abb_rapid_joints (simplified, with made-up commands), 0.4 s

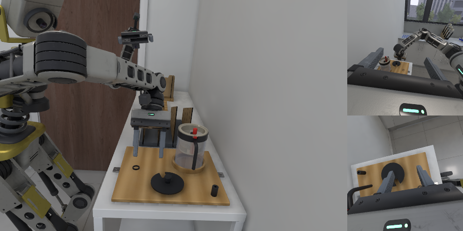R joints 112 31 -119 95 -90 101 147, 468 -261 96, 0 -56 -83, -100 0 0, 60. L joints 55 43 -9 117 -64 67 -25, 384 112 379, 17 -98 -7, -98 -15 -16, 110. Torso joints 357. Base. Camera 475 -791 411, 9 93 -35, 99 -6 10
T_ROB_R: MoveAbsJ [112.2,31.5,-118.9,95.0,-90.5,101.2,147.2], v10, fine, tool0;
T_ROB_R: g_MoveTo 60.2;
T_ROB_L: MoveAbsJ [54.7,42.7,-8.7,116.5,-63.7,67.1,-24.7], v10, fine, tool0;
T_ROB_L: g_MoveTo 110.0;
Set_torso [357.4];
Set_base [0.0,0.0,0.0];

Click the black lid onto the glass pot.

T_ROB_R: MoveAbsJ [110.3,34.4,-114.5,83.4,-83.7,98.6,146.9], v150, fine, tool0;
Set_base [-0.2,0.0,0.0];
